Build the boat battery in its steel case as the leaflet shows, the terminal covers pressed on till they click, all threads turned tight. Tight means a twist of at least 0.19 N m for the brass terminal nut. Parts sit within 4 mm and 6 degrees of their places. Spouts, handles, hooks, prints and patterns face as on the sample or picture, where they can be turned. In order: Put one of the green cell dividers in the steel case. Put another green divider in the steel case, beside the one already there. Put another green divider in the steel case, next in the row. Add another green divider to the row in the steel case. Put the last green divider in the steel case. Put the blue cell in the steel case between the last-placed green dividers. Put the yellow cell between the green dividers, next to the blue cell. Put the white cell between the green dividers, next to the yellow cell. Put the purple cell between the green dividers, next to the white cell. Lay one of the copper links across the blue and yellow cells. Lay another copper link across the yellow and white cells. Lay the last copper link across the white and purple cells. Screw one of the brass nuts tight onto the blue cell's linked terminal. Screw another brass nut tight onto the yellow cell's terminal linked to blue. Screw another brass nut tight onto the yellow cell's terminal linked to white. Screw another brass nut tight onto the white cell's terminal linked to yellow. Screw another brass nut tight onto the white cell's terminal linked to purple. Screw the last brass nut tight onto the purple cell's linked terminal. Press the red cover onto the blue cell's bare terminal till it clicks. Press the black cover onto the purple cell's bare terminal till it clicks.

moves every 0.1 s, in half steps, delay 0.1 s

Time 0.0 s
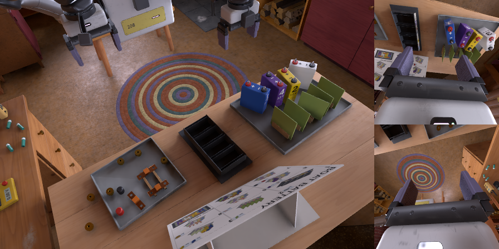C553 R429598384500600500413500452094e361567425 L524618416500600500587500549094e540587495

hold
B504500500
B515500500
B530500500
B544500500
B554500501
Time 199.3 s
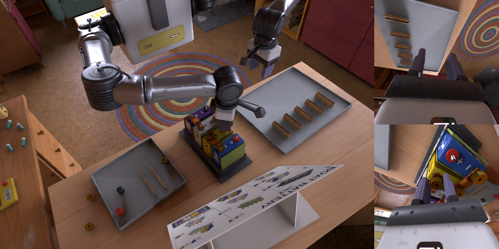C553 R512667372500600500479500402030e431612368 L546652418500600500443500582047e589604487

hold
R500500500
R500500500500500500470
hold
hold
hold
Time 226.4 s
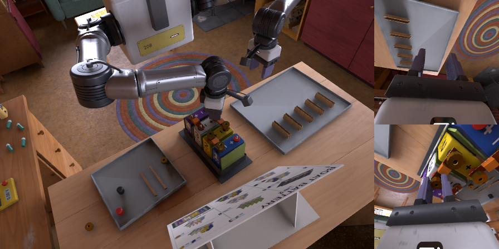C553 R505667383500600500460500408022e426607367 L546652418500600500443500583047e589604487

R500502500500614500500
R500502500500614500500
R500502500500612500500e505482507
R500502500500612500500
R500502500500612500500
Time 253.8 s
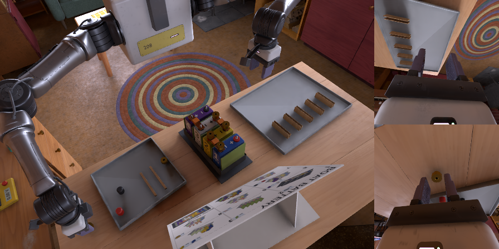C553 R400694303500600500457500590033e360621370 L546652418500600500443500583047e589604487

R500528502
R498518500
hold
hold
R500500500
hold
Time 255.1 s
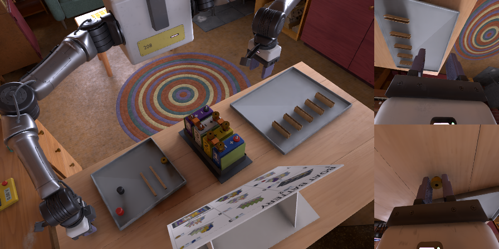C553 R400699303500600500456500590024e361624369 L546652418500600500443500583047e589604487

R502462500
R509442505500494500500
R520436515500484500500
R538446530500468500500
R559460548500450500500e497472504
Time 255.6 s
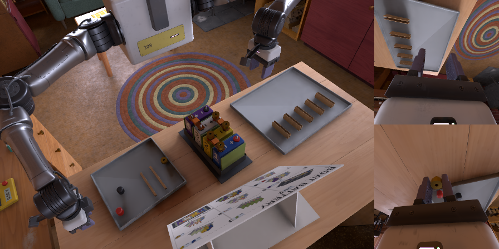C553 R403687305500600500449500586024e359620370 L546652418500600500443500583047e589604487

R576470560500438500500
R581474563500436500500
R581476563502434500500
R581476563502434500500
R581474563500434500500e530480490
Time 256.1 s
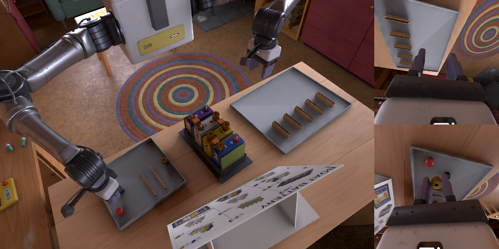C553 R424679321500600500410500544024e360614370 L546652418500600500443500583047e589603487

R579474563500434500500e536478489
R581474563500434500500e538480490
R581476563500436500500e542484488
R581474563500436500500e550482488
R579476563502434500500e554482488
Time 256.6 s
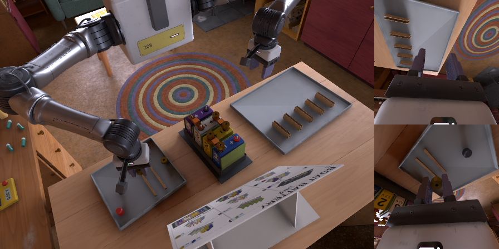C553 R445672338500600499401500485024e370609368 L546652418500600500443500583047e589604487

R579476563502434500500e558484489
R579476563502434500500e560484491
R581474563500434498500e566486492
R581474563500434498500e568486494
R581474563500436500500e571486497
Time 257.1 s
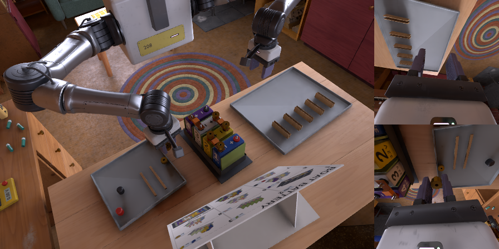C553 R467665355500600500429500430024e386605365 L546652418500600500443500583047e589604487

R581476563500436500500e575488499
R578480561500438500500e577492502
R570488557500442500500e570494505
R558498545500452500500e558500505
R540510530500466498500e542506502
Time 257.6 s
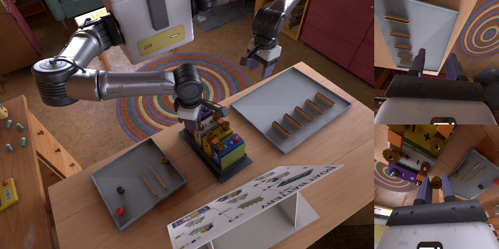C553 R488661371500600500478499402024e406602365 L546652418500600500443500583047e589604487

R522512517502482498500
hold
R502500500500498500500
hold
R500500500
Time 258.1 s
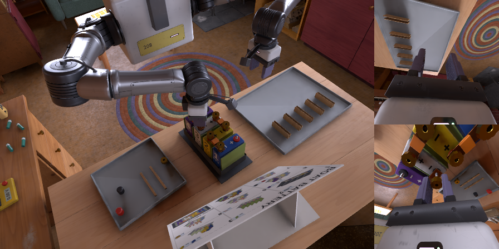C553 R492662374500600500490500400024e412603365 L546652418500600500444500583047e589604487

R500504500
R498514500
R500520500
R500520500
R500514500500516500500
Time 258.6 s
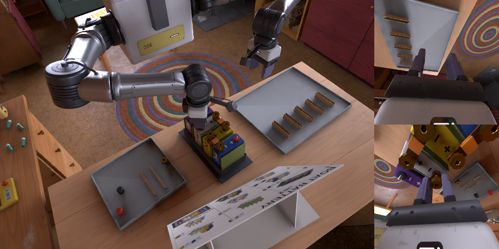C553 R492665374500600500490500400024e412604365 L546652418500600500443500583047e589604487

R500508500500544500500
R500502500500574500500
R500502500500596500500e503484505
R500502500500608500500
R500502500500612500500
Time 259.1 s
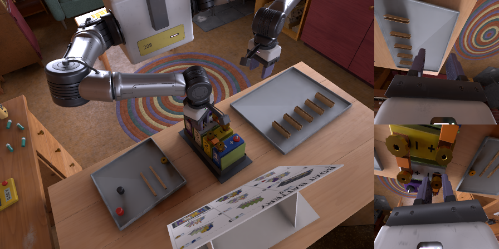C553 R492666374500600500436500423024e412603365 L546652418500600500443500583047e589603487

R500502500500614500500e505480507
R500502500500614500500
R500502500500614500500
R500502500500612500500e507478509
R500502500500612500500
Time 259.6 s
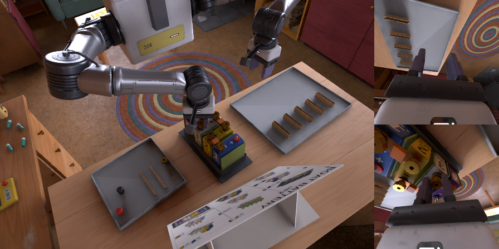C553 R492667374500600500402500517024e413598367 L546652418500600500443500583047e589604487

R500502500500612500500
R500502500500614500500e509478509
R500502500500614500500
R500502500500614500500e510476512
R500502500500612500500e512472514
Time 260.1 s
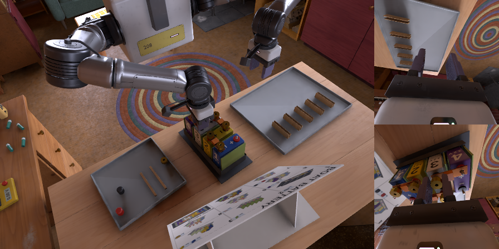C553 R492667374500600500465500594024e415592369 L546652418500600500443500582047e589604487

R500502500500612500500
R500502500500612500500
R500502500500614500500e515470519
R500502500500614500500e508484511
R500502500500614500500
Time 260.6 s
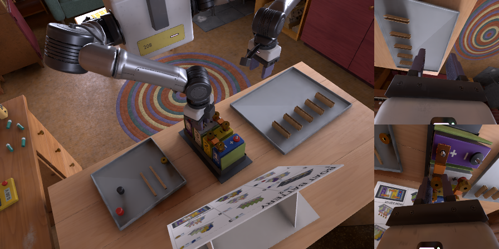C553 R492667374500600500564500577024e418585373 L546652418500600500444500583047e589603487

R500502500500614500500e500500500
R500502500500602500500
R500502500500586500500e502496502
R500502500500560500500e500502500
R500502500500528500500
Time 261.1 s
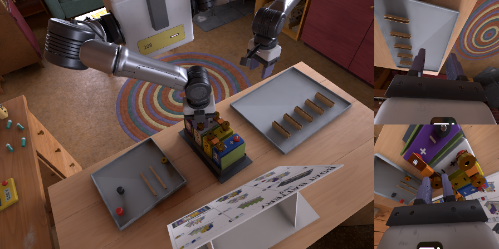C553 R492667374500600500600500493024e419583375 L546652418500600500443500583047e589604487

hold
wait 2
R500502500500500500510
R500502500500500500506
hold
hold
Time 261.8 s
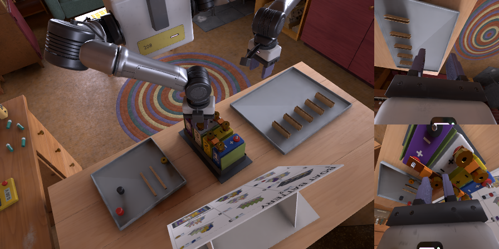C553 R492667374499600500599501489034e419583375 L546652418500600500443500583047e589604487

R500500500500482498500
R500500500500456498500
R500500500500426500500
R502498500500404500500
R502500498500392500500
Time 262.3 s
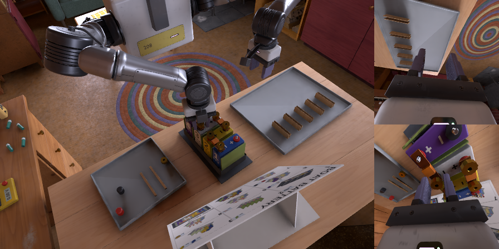C553 R492667374500600500596500529030e418586373 L546652418500600500443500583047e589604487

R500500500500388500500e490524486
R500500502500388500500
R498500500500388500500
R498500500500386500500
R500500500500386500500e493520491
